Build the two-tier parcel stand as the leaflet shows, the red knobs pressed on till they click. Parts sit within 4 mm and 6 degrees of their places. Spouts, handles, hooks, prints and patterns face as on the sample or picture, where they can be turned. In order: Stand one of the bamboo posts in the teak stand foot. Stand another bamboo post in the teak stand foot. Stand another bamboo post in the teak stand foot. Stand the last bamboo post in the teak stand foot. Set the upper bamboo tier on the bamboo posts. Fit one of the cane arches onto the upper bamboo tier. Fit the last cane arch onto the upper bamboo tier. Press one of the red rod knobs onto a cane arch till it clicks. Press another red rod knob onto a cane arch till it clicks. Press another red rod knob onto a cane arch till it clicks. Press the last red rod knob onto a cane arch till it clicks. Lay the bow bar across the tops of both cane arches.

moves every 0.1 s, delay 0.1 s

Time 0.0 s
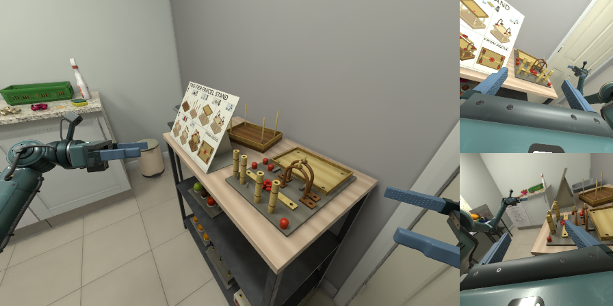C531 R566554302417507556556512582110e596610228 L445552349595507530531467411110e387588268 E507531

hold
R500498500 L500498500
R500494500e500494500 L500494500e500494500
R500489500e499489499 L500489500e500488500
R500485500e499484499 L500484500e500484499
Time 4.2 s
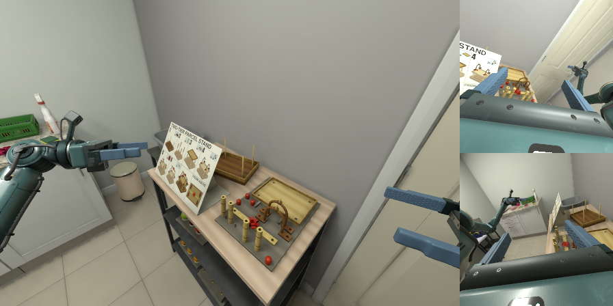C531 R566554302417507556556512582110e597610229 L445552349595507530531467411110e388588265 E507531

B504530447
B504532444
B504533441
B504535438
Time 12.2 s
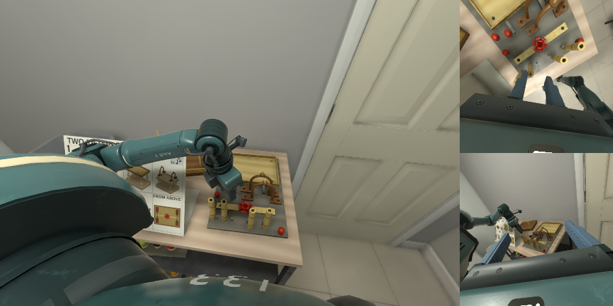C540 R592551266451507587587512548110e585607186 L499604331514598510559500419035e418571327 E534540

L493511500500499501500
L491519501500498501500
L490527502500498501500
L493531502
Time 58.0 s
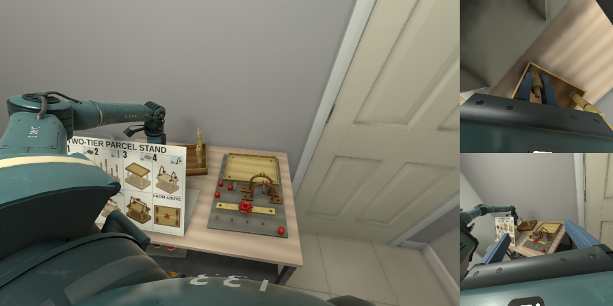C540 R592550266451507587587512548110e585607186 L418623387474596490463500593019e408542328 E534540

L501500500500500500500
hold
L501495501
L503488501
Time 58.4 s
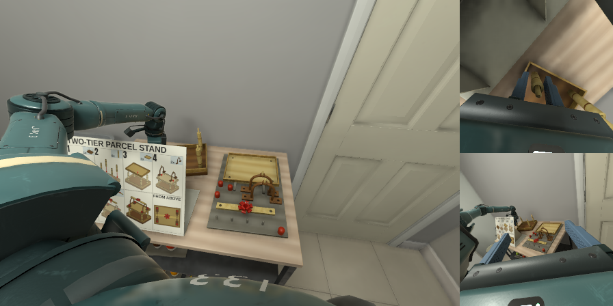C540 R592550266451507587587512548110e585607186 L418623387474596490463500593032e408542328 E534540

L506477502
L510466504
L516461505500501500500
L522464503500503501500
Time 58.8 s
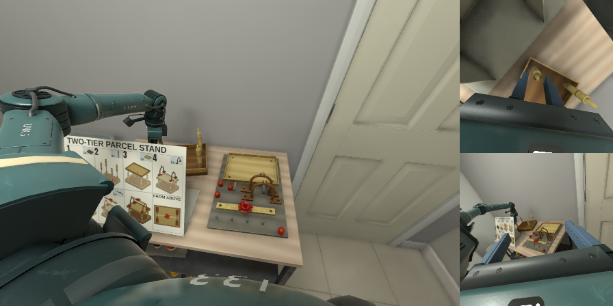C540 R592550266451507587587512548110e585607186 L422611388474596490463499593032e407540327 E534540

L527473501500508501500
L531485500501514501500
L534492499501517502500
L537493497501518502500
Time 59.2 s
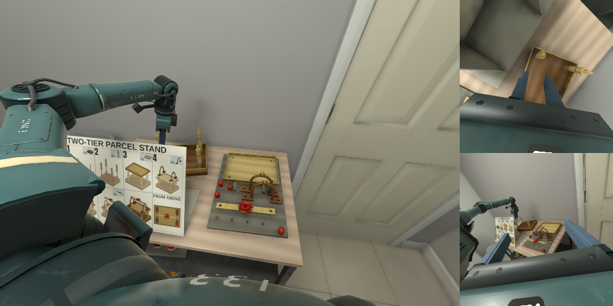C540 R592550266451507587587512548110e585607186 L434601389471596496478498598032e409537329 E534540

L539494497501518502500
L540495497501518501500e515493509
L540495497501518501488
L540495498501518502500
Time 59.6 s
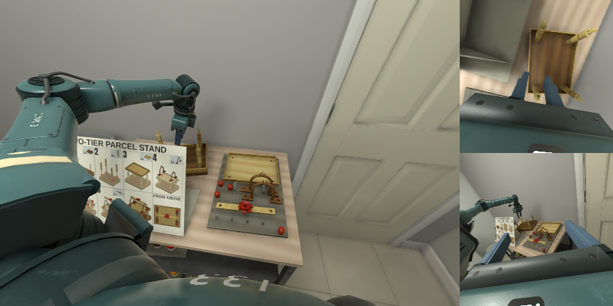C540 R592550266451507587587512548110e585606186 L452598388469595506506496600032e415535333 E534540

L541496498501518502500
L541497497501518501500
L541498497502518501500
L541498497502518501500
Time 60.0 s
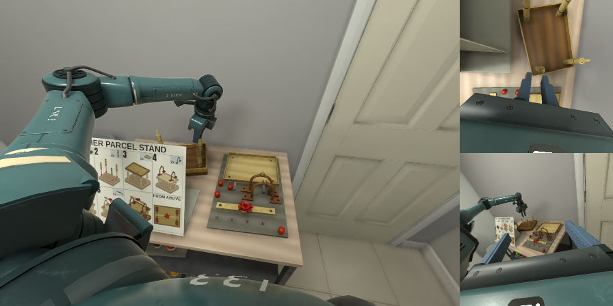C540 R592550266451507587587512548110e585606186 L470596387469594516534494594020e423533337 E534540

L541499497501518502500
L541500497501518502500
L541501497501518501500
L541502497501518501500
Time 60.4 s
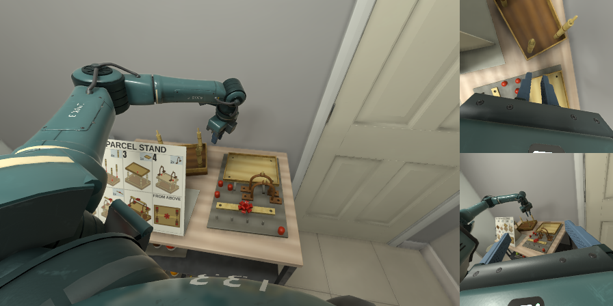C540 R592550266452507587587512548110e585606186 L488596386473592527559494581020e434533341 E534540

L541504497501518501500e527496505
L540506497501518501500e527497504
L539508497502518502500
L538511497502518502500
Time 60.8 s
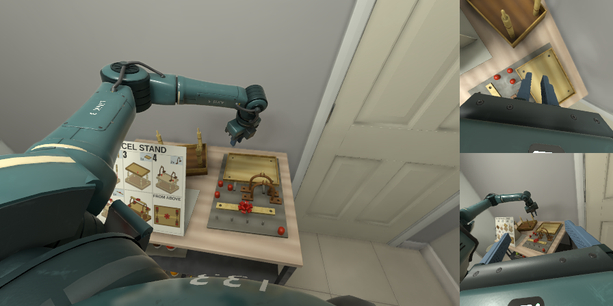C540 R592550266452507587587512548110e585607186 L506598384479591535579495561020e446532344 E534540

L538513498501518501500
L537515497501518501500
L536517497501518501500
L536519497501518501500
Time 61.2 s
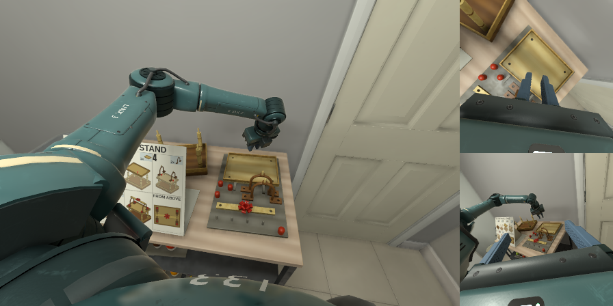C540 R592550266452507587587512548110e585607186 L523604383487590541593496537020e458535344 E534540

L536521497502518501500
L535523497502518501500
L534523497501518502500
L532521497501519502500
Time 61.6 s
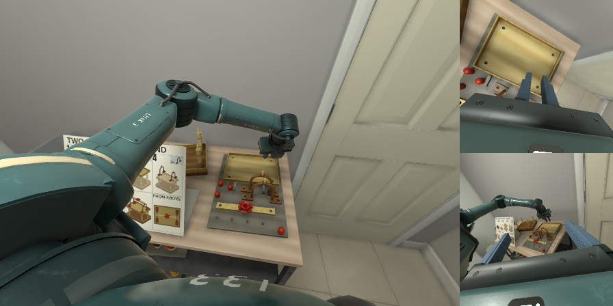C540 R592550266452507587587512548110e585607186 L539614382497589545599498510020e470540343 E534540

L527520498501516501500
L520519501501511500500
L513517503501506500500
L508516506
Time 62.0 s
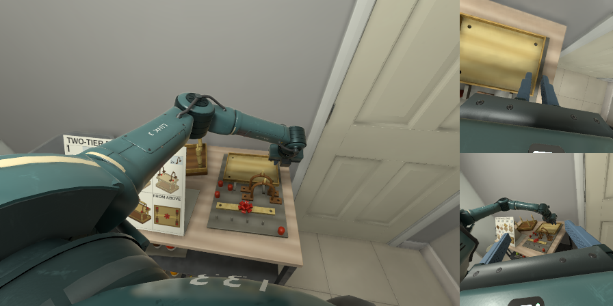C540 R592550266452507587587512548110e585607186 L550623382505589546599500489020e479547341 E534540

L504512505
L501505502
hold
hold
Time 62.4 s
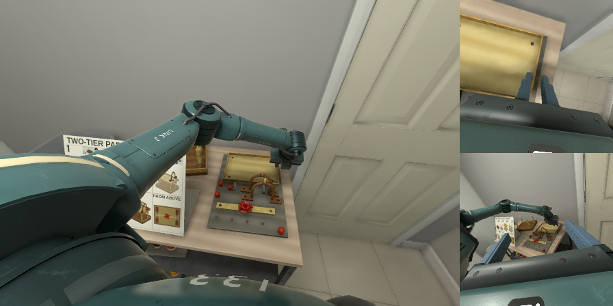C540 R592550266451507587587512548110e585607186 L552627384505588546599500488020e482550339 E534540

hold
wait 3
L500505503
L501511506
L501518508
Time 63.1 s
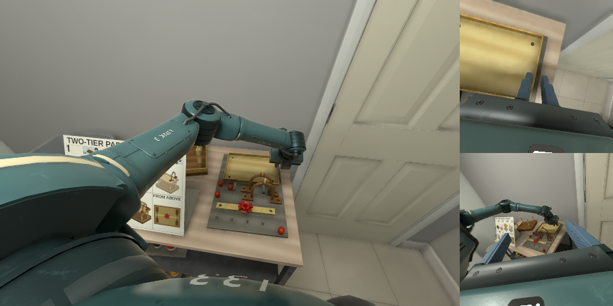C540 R592550266451507587587512548110e585607186 L551627384505588546599500488020e482551339 E534540

L501521510
L501519510
L501515508
L501511506
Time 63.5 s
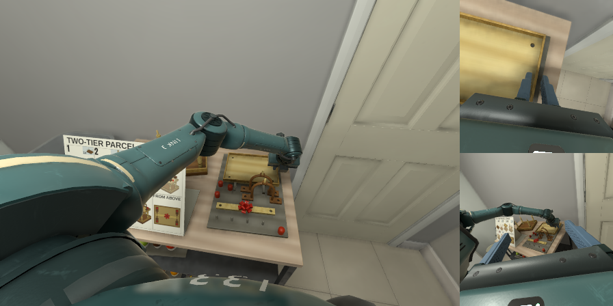C540 R592550266452507587587512548110e585607186 L552636389505589546599500488020e486557336 E534540

L501508504
L501504502
hold
L500500500
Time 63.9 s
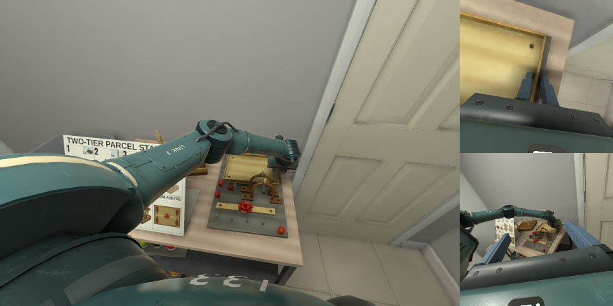C540 R592550266451507587587512548110e585607186 L552639390505588546599500488020e488560334 E534540

L500500500500501500480
hold
hold
hold
hold
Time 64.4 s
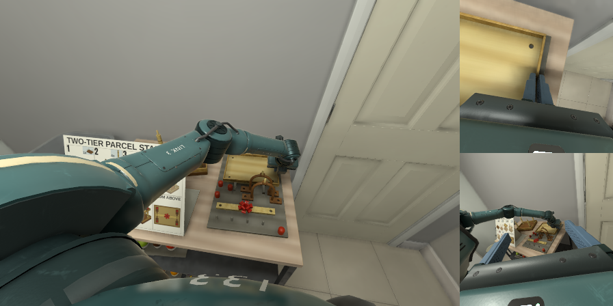C540 R592550266451507587587512548110e585607186 L552639390506588546599500487005e488560334 E534540

hold
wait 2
L500493500
L500485500
L498474501
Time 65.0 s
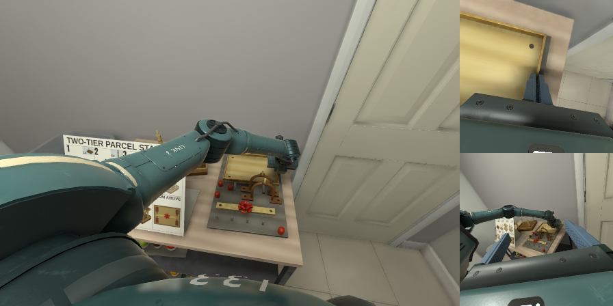C540 R592550266451507587587512548110e585607186 L552638390506589546599500488005e488559335 E534540

L497466500e489476510
L489459502500498501500e483472512
L480456504e473470513
L473456506499497500500e467470512
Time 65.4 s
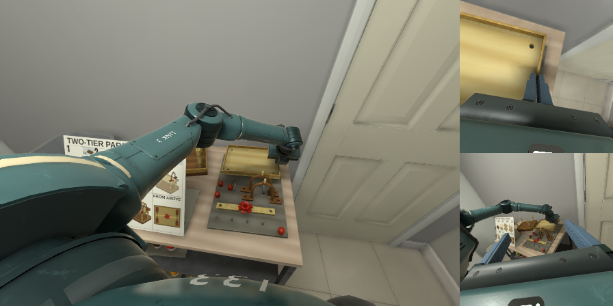C540 R592550266451507587587512548110e585607186 L550624391505588547599500489004e482550339 E534540

L469457506499497500500
L468459506500497501500
L467460507500497501500
L464463508500496501500
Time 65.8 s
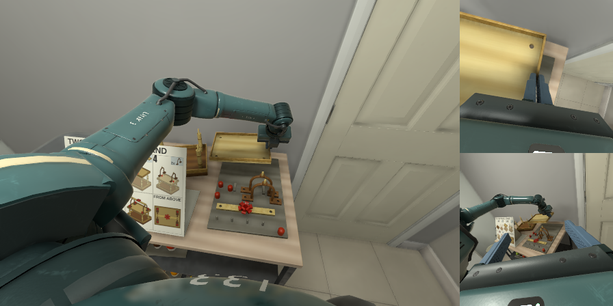C540 R592551266451507587587512548110e584607186 L537606393504589546600499493004e467538344 E534540

L460467509500496501500
L457473509500497501500
L454479510500497500500
L450488511500496501500
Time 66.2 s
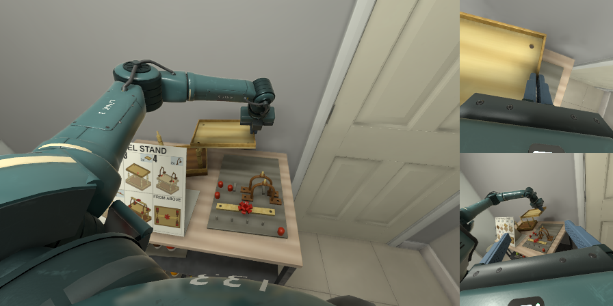C540 R592551266451507587587512548110e584607186 L520592397501589546600500498004e450531344 E534540

L449495511500496501500
L449499511500497501500e463499490
L448501511500497501500e466499489
L448504511500496501500
